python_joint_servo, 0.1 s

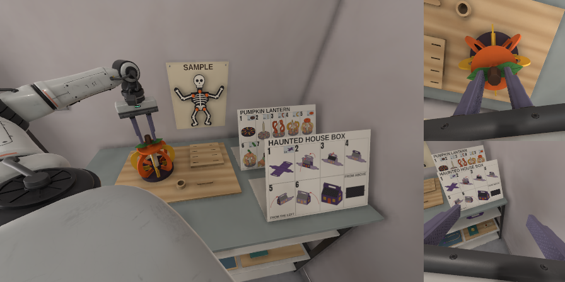R joints 79 104 -16 112 -47 89 7, 311 -353 512, 69 46 -57, 48 -87 -12, 128. L joints 73 109 -64 99 -83 99 -111, 261 604 198, 0 0 -100, -98 22 0, 38. Torso joints 402. Base. Head 47 36. Camera 129 64 537, 55 60 -58, 74 -68 0
right.servo_j([1.378, 1.822, -0.279, 1.959, -0.828, 1.545, 0.120])
right.gripper.move(0.128)
left.servo_j([1.272, 1.906, -1.122, 1.725, -1.451, 1.720, -1.941])
left.gripper.move(0.038)
torso.move(0.402)
base.move(0.000, 0.000, 0.000)
head.move(0.827, 0.624)

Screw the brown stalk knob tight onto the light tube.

left.servo_j([1.246, 1.909, -1.105, 1.724, -1.443, 1.713, -1.444])
